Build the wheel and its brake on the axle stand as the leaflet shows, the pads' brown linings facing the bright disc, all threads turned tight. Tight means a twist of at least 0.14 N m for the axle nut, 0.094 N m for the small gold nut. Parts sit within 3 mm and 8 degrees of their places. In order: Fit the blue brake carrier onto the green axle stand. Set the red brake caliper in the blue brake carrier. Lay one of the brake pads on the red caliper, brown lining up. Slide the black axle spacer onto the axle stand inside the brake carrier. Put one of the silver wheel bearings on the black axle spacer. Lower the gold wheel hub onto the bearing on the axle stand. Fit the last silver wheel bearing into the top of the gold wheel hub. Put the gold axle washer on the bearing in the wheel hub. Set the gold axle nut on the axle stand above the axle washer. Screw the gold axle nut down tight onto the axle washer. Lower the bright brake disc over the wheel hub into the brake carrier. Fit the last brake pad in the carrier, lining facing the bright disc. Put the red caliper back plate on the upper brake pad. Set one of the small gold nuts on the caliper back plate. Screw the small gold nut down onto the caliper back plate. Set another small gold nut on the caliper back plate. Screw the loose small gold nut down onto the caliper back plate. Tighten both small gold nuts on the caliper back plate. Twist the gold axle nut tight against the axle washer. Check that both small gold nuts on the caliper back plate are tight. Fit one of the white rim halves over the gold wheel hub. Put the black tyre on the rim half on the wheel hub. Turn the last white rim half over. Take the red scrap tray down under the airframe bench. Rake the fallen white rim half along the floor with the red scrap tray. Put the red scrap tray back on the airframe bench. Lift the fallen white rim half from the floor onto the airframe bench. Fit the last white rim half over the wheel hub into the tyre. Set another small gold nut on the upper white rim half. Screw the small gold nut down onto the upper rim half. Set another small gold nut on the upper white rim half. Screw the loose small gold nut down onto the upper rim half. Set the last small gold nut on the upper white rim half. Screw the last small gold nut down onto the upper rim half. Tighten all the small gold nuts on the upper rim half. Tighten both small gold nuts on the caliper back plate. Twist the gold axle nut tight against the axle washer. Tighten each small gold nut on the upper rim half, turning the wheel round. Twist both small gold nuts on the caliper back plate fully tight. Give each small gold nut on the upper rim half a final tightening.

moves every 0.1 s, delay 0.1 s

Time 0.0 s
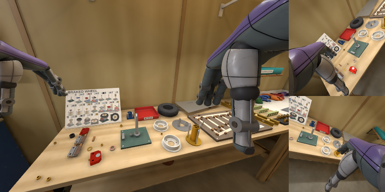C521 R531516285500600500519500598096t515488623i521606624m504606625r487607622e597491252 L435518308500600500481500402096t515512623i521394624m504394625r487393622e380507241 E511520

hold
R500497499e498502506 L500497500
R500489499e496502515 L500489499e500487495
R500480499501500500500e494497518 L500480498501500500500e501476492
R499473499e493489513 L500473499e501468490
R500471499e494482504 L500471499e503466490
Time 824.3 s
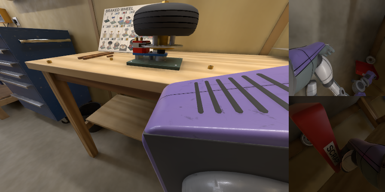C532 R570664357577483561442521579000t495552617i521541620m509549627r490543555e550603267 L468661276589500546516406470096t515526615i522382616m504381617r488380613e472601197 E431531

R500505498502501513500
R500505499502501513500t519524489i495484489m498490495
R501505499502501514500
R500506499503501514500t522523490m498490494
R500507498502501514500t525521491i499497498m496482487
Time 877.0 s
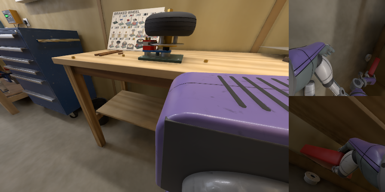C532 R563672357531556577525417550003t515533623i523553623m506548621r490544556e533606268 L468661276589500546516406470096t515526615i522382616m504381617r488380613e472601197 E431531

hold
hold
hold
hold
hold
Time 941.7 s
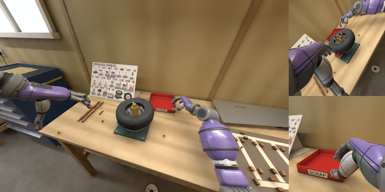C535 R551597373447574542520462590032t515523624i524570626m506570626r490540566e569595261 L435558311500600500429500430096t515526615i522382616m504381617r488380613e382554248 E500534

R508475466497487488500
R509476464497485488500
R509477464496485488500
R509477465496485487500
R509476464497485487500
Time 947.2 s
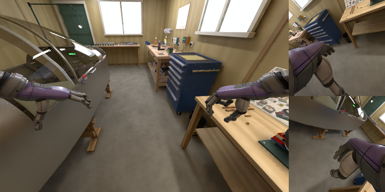C535 R567557311500600500430500571032t515523624i524570626m506570626r490540566e617558251 L435557311500600500429500430096t515526615i522382616m504381617r488380613e382554248 E500534

Rt500499501i500503500
Rt500487502i500517499m500509500r500500505
Rt499467499i500537494m500528498r499507525
Rt499453489i498545488m499545491r497543547
Rt499457483i497537485m498546484r493576536
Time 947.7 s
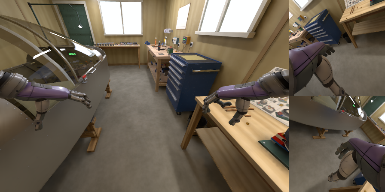C535 R567557311500600500430500571079t515500625i524598623m506590625r491543584e617558251 L435557311500600500429500430096t515526615i522382616m504381617r488380613e382554248 E500534

Rt498474485i498524487m498529487r497578510
Rt501489491m499514491r502543494
Rm499506496r503516493
Rt502498497r502508495
R502506501500503500500t500504504i500494505m500495504r501501501
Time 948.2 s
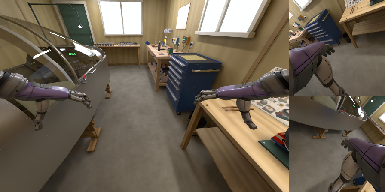C535 R567557311500600500430500571096t515465608i521630608m504630609r487625608e617558251 L435557311500600500429500430096t515526615i522382616m504381617r488380613e382554248 E500534

R507517502500509500500t500507505i500495503m500497501
R511527502500515500500t500501501i500497502m500498501r500500501
R513532503500519500500t500502501i500497501m500500501r500498501
R513534503500519500500t500510505i499492504m500496502
R513534503500519500500t500501501i500499501m500498502
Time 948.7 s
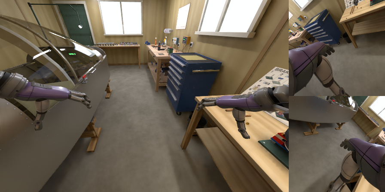C535 R572569313500600500447500585096t515469611i521624612m504627611r487626609e617562243 L435557311500600500429500430096t515526615i522382616m504381617r488380613e382554248 E500534

R514534503500519500500t500504503i500498501m500498501e493520480
R514534503500520499500t500494498i500503499m500500501
R513535502500520499500t500500501i500500501
R512535501501519500500t500496498i500502499
R512534499501518500500
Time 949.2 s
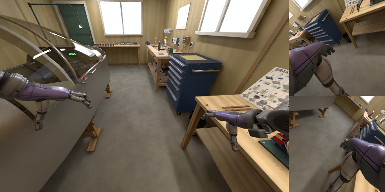C535 R579587314500600500480500598096t515471614i521622613m504624613r487625609e614572232 L435558311500600500429500430096t515526615i522382616m504381617r488380613e382554248 E500534

R512535498500519500500t500498498
R511534497500519499500i500501500
R510535496500519499500
R510535494500519500500
R510536492500519500500
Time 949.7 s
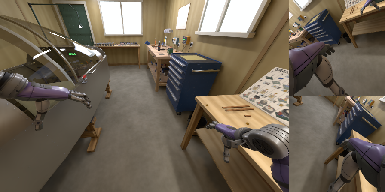C535 R585605312500600500515500599096t515469612i521624612m504624613r487625609e608582223 L435558311500600500429500430096t515526615i522382616m504381617r488380613e382554248 E500534

R510535491500519499500
R509536490500519499500
R508537489500520500500
R508536487500519500500
R507536485500519500500
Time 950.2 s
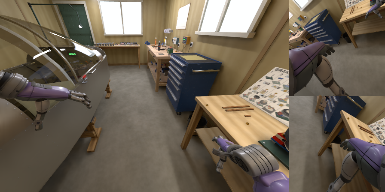C535 R590624307499600500548500588096t515469612i521624612m504624613r487625609e597591214 L435558311500600500429500430096t515526615i522382616m504381617r488380613e382554248 E500534

R507536483500519499500
R506537482500520499500
R506537481500519500500
R506537481500519500500
R506537481500519500500
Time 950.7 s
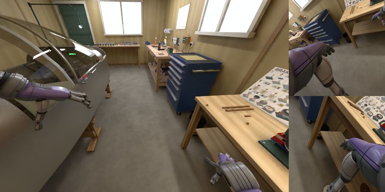C535 R593643298500600501575500566096t515469612i521624612m504624613r487625609e583598207 L435558311500600500429500430096t515526615i522382616m504381617r488380613e382554248 E500534

R506536481499519500500
R506537481500519500500e477508497
R506537481500520499500e478507499
R506536481500519499500e481506501
R506536481500519500500e490503504
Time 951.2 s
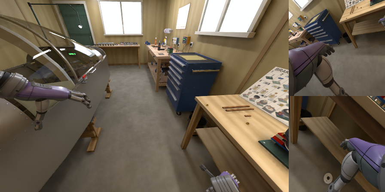C535 R596662288500600500593500536096t515469612i521624612m504624613r487625609e570603204 L435557311500600500429500430096t515526615i522382616m504381617r488380613e382554248 E500534

R506537480500519500500e495502506
R506537481500520500500e500502508
R506536482500519500500e499503511
R506534482500518500500e502502512
R505531483500517500500e500502513
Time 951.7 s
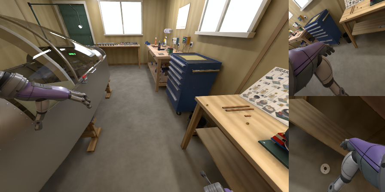C535 R599682278500600500600500502096t515469612i521624612m504624613r487625609e567604207 L435557311500600500429500430096t515526615i522382616m504381617r488380613e382554248 E500534

R505524487500513500500e498503511
hold
R500503498500502500500
hold
hold
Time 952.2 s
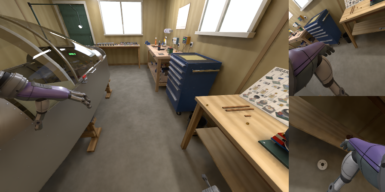C535 R601690274500600501599500487096t515469612i521624612m504624613r487625609e566605211 L435557311500600500429500430096t515526615i522382616m504381617r488380613e382554248 E500534

R500501500 L500501500
R500503500 L500503500
R500506499499500500500e501506500 L500507500e498504499
R500510499e501511499 L500511500e497507499
R500514498e500515499 L500514500e497510500
R501515500e500516499 L500515500500500500500e498512500
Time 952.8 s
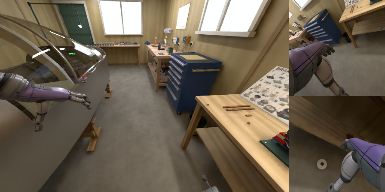C535 R601690272500600499599500487096t515469612i521624612m504624613r487625609e566605210 L435558310500600499429500430096t515526615i522382616m504381617r488380613e382553247 E500534

R500519500e500519500 L500519500e498516500
R500522501e500521501 L500522500e497518498
R500525500e500521502 L499525500e497519497
R500528499e499521503 L500528500e498520496
R500523500e500520502 L500524500e498519498
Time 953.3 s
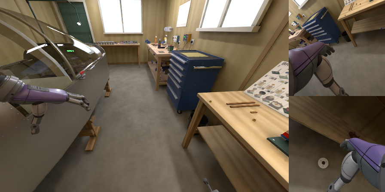C535 R601690270500600499599500487096t515469612i521624612m504624613r487625609e566604208 L434558308500600499429499430096t515526615i522382616m504381617r488380613e380551243 E500534

R500522501e500520502 L500522500e498518499
R500521501e500520501 L500521500e498518499
R500521500e500520501 L500521500e498518499
R500520500e500520500 L500521500e498518499
R500521500e500520501 L500522500e499519500
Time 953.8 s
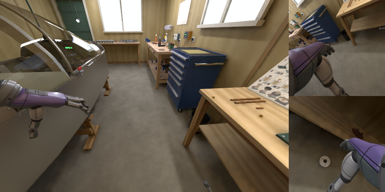C535 R601691267500600500599500487096t515469612i521624612m504624613r487625609e566604207 L434559306500600499429500430096t515526615i522382616m504381617r488380613e379550240 E500534

R500523500e500520502 L500523500e499519499
R500521500e500519502 L500521500e499518500
R500521500e500519501 L500520500e499518500
R500520500e500519500 L500519500e499518501
R500521500e500520501 L500521500e499519500
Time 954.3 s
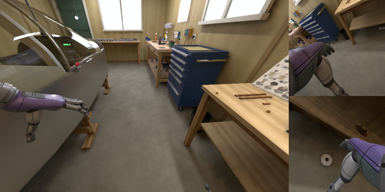C535 R601692265500600500599500487096t515469612i521624612m504624613r487625609e566603205 L435560303500600499429500430096t515526615i522382616m504381617r488380613e379549237 E500534

R500522500e500521501 L500523500499500500500e499521500
R500521500e500521501 L500522501e499521501
R500520500e500520500 L500520501e499521501
R500521500e500521501 L500521500e499522501
R500522501e500521502 L500522500e499523500
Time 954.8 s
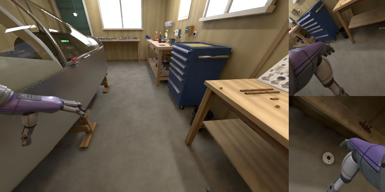C535 R601692262500600499599500487096t515469612i521624612m504624613r487625609e566603202 L435560300500600499429499430096t515526615i522382616m504381617r488380613e378548234 E500534

R500523500e500522502 L500523500e500524501
R500521500e500521501 L500522500e500524502
R500520500e501520500 L500521500e500523502
R500520500e501521500 L500520500e500523503
R500520500e501522500 L500520501e500524503
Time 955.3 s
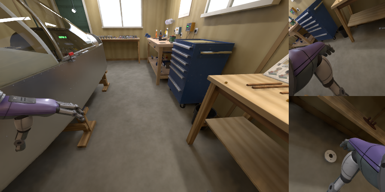C535 R601691258500600499599500487096t515469612i521624612m504624613r487625609e566602199 L434559297500600499429499430096t515526615i522382616m504381617r488380613e378549231 E500534

R500521500e500522500 L500521500e500525503
R500521500e500522500 L500521500e500525503
R500522501e500522501 L500522500e500527504
R500520500e501521500 L500520500e500525504
R500520500e501521500 L500520500e500525504
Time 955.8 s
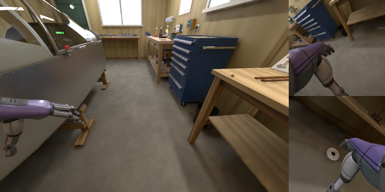C535 R601689254500600499599500487096t515469612i521624612m504624613r487625609e566600195 L434557293500600499429499430096t515526615i522382616m504381617r488380613e378549229 E500534

R500521500e500521500 L500521500e500526504
R500520501e500521501 L500520500e500525504
R500521501e500521501 L500521500e500526504
R500521501e500520501 L500520500e501526504
R500520500e500519500 L500519500500500500500e501524503
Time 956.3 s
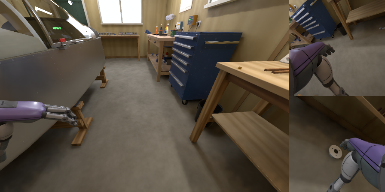C535 R601687250500600500599500487096t515469612i521624612m504624613r487625609e566598191 L434555288500600499429499430096t515526615i522382616m504381617r488380613e378550227 E500534

R500518500e500518500 L500518500e500522503
R500519500e501518500 L500519499e500523503
R500520501e500519501 L500520500e501524502
R500520501e500518501 L500520500e501524502
R500519501e500517501 L500518499501500500500e501522502
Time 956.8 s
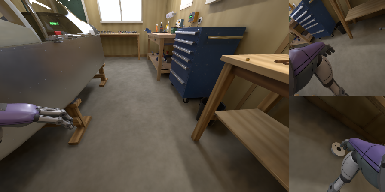C535 R601686247500600500599500487096t515469612i521624612m504624613r487625609e566597188 L434554285500600499429499430096t515526615i522382616m504381617r488380613e379551225 E500534

R500515500e501515500 L500515499e500518502
R500512500e500511500 L500512499e500514501
R500509500e500507501 L500509500
R500506500 L500506500
hold
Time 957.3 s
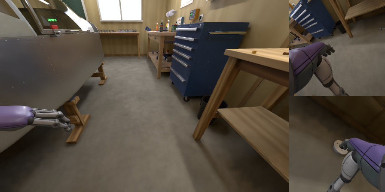C535 R601686245500600500599500487096t515469612i521624612m504624613r487625609e567596186 L434554283500600500429500430096t515526615i522382616m504381617r488380613e379552224 E500534

hold
hold
B500499500
B500496499
B501491498
B501484498
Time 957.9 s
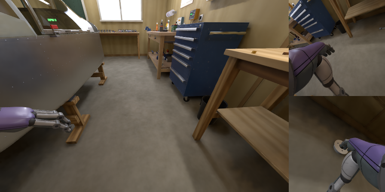C535 R601687245500600500599500487096t515469612i521624612m504624613r487625609e567596186 L434555283500600500429500430096t515526615i522382616m504381617r488380613e379553223 E500534

R500501500 B501478497
B501474496
B502470495
B502466495
B502463494
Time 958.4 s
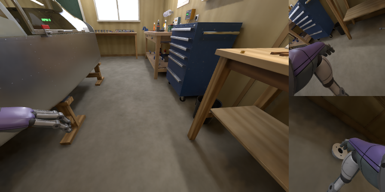C535 R601687245500600500599500487096t515469612i521624612m504624613r487625609e567596187 L434555283500600500429500430096t515526615i522382616m504381617r488380613e379553224 E500534

B502463494
B502463494
B502464495
B502466495
B502470495
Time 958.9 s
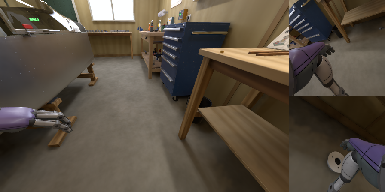C535 R601687245500600500599500487096t515469612i521624612m504624613r487625609e566596186 L434555283500600500429500430096t515526615i522382616m504381617r488380613e379553223 E500534

B502473496
B501478497
B501483498
B500489498
hold
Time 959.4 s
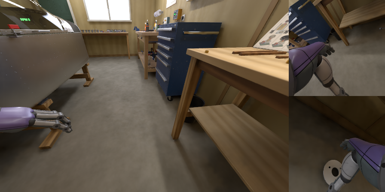C535 R601687245500600500599500487096t515469612i521624612m504624613r487625609e566596187 L434555283500600500429500430096t515526615i522382616m504381617r488380613e379553223 E500534

hold
hold
hold
hold
R502508494500502500500t500501500i500498501r500499501
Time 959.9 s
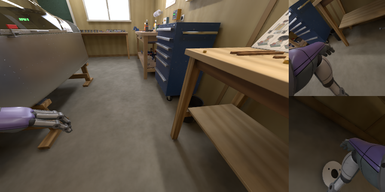C535 R601687245500600500599500487096t515469612i521624612m504624613r487625609e566596187 L434555283500600500429500430096t515526615i522382616m504381617r488380613e379553223 E500534

R504517488500505501500t500504502i500496502m500499500
R504523484500506501500t500501501i500498501m500499500
R504523485501506501500t500503502i500498501e503502507
R505523484501506501500t500506504i500496502m500498501e505502508
R506522484500506501500t500508504i500495502m500497501e506502509
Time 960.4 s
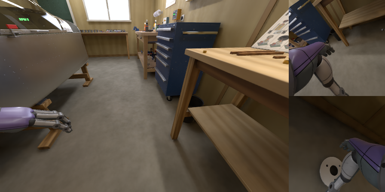C535 R602696239498600500598502478096t515472614i521620614m504623613r487624610e566597189 L434555283500600500429500430096t515526615i522382616m504381617r488380613e379553223 E500534

R504521485500506501500m500498501e503503510
R504519487500505500500t500494496i500505497m500502500
R503512491500503500500
R501504497i500505498
hold
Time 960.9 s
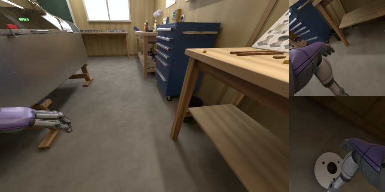C535 R604705232497600501595503470096t515472613i521622613m504623614r487624610e567599193 L434555283500600500429500430096t515526615i522382616m504381617r488380613e379553223 E500534

Rt500499500
R500501500
R500509500
R500517500
R500519500
R500517500
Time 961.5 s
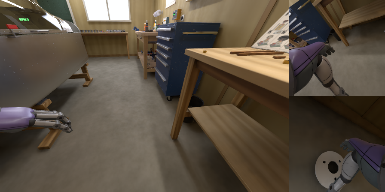C535 R604709232497600501596503471096t515471613i521623613m504623614r487624610e567600197 L434555283500600500429500430096t515526615i522382616m504381617r488380613e379553223 E500534

R500515500
R500513500
R500508500
hold
hold
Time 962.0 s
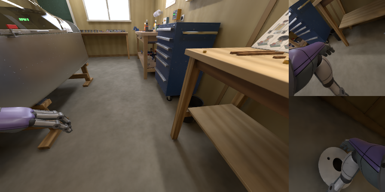C535 R604716232497600501596503471096t515471613i521623613m504623614r487624610e566602206 L434555283500600500429500430096t515526615i522382616m504381617r488380613e379553223 E500534

hold
Rt500505503i500495504m500495504r500496503
hold
Ri500494504m500495504r500496503
Ri500494504m500495504r500497503
Rt500501501i500495504m500494504r500497503
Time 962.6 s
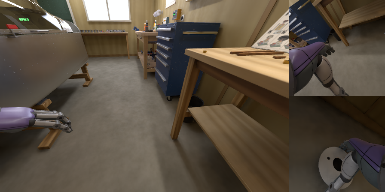C535 R604716232497600501596503471096t515475616i521618617m504619618r487620613e566602206 L434555283500600500429500430096t515526615i522382616m504381617r488380613e379553223 E500534

Rt500501501i500495503m500494503r500496503
Rt500503502i500499500m500494503r500495503
Rt500504502m500494503r500495503
Rt500504502m500495503r500495503
Rt500504502m500500499r500495503
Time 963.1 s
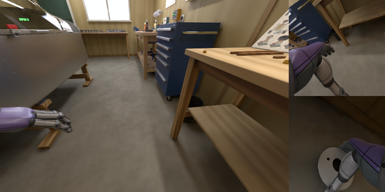C535 R604716232498600501596503470096t515479618i521614620m504610624r488613618e566602206 L434555283500600500429500430096t515526615i522382616m504381617r488380613e379553223 E500534

Rt500503501i500497501m500498500r500494503
Rt500512503i500492503m500494500
Rt500521505i500487504m500490502r500496501
Rt500522505i500487504m500489502r500495501
hold
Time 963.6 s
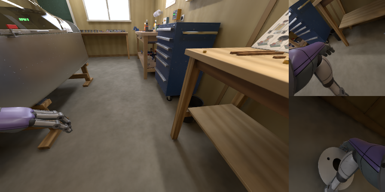C535 R604716232497600501596503471096t516483620i521612620m504609624r487608621e566602206 L434555283500600500429500430096t515526615i522382616m504381617r488380613e379553223 E500534

Rt498521504r501496501
hold
Rt497520504i499487504m501489502
hold
R500498500
R500494500
R500489500
R499485501
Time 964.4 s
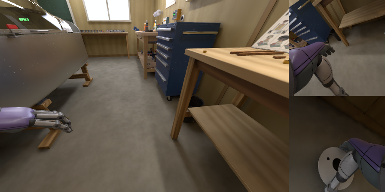C535 R604715233497600501595503470096t516483620i521612620m504609624r487608621e566602204 L434555283500600500429500430096t515526615i522382616m504381617r488380613e379553223 E500534

R498481504t497519504
R497478508
R496474511
R496473513e503495485
R496473513e504495488
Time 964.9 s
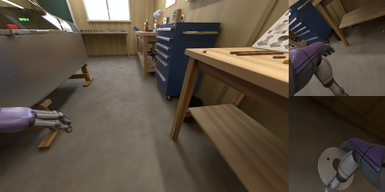C535 R603704235497600501596503470096t515483620i521611620m504609624r488608621e566599195 L434555283500600500429500430096t515526615i522382616m504381617r488380613e379553223 E500534

R495475513t502518503i500486505m500489500r500496501e502496490
R495476512t503523502i500484504m500483499e501497492
R496480509t501499499i501495500m500498500r499496500
Rt500490498i501506498m500499500
R500498502t500490498i500506498m500496500r500497499
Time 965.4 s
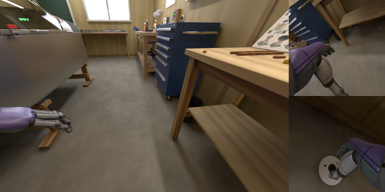C535 R601691242498600501596503470057t515515626i521587627m504587625r488601622e567597189 L434555283500600500429500430096t515526615i522382616m504381617r488380613e379553223 E500534

R500501500t500500499i500499499m500495500r500497499
Rt500504500m500495500r500496500
R500500500t500505500i500495500m500495500r500495500
Rt500505500i500495500m500495500r500494500
Rt500504500i500495500m500495500r500495500
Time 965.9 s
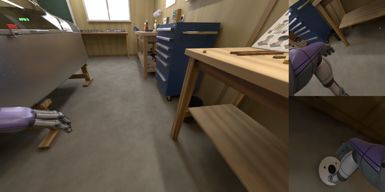C535 R601691242497600501596503471063t515509624i521589625m504583625r487595622e567597189 L434555283500600500429500430096t515526615i522382616m504381617r488380613e379553223 E500534

Rt500504500i500495500m500495500r500495500
Rt500504500i500495500m500495500r500495500
Ri500495500m500495500r500495500
Rt500503500i500495500m500495500r500495500
Rt500503500i500495500m500495500r500495500
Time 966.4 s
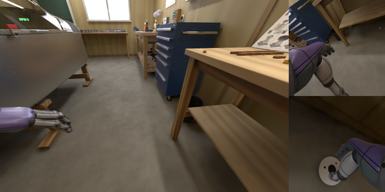C535 R601691242497600501596503470048t515515624i521581625m504575625r488586621e567597189 L434555283500600500429500430096t515526615i522382616m504381617r488380613e379553223 E500534

Rt500504500i500495500m500495500r500495500
Rt500504500i500495500m500495500r500495500
Rt500504500i500495500m499495500r500495500
Rt500504500i500495500m499495500r500495500
Rt500504500i500495500m500495500r500495500
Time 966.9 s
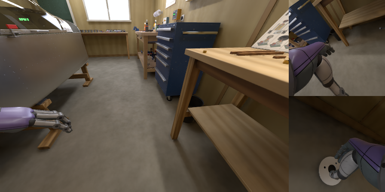C535 R601691242497600501596503471035t515520624i521573625m504567625r488578621e567597189 L434555283500600500429500430096t515526615i522382616m504381617r488380613e379553223 E500534

Rt500504500i500495500m500494500r500495500
Rt500504500i500495500m500494500r500495500
Rt500504500i500495500m500494500r500495500
Rt500505500i500495500m500494500r500495500
Rt500505500i500495500m500494500r500495500
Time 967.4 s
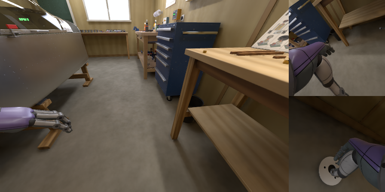C535 R601691242497600501596503471021t515526624i521565625m504558626r488570622e567597189 L434555283500600500429500430096t515526615i522382616m504381617r488380613e379553223 E500534

Rt500505500i500495500m500494500r500495500
Rt500505500i500495500r500495500
Rt500505500i500495500r500495500
Rt500505500i500494500r500495500
Ri500496500r500496500
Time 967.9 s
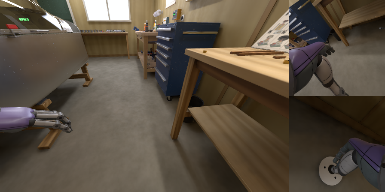C535 R601691242497600501596503471005t515533625i521557626m504550626r488562622e567597189 L434555283500600500429500430096t515526615i522382616m504381617r488380613e379553223 E500534

Rt499496501i501506502m500504501r500496499
Rt499480503i501520504m500517504r501488490
Rt500466501i502534502m501537503r502480472
Rt501463498i502536498m502545499r502484457
Rt501474497i501524497r501494461
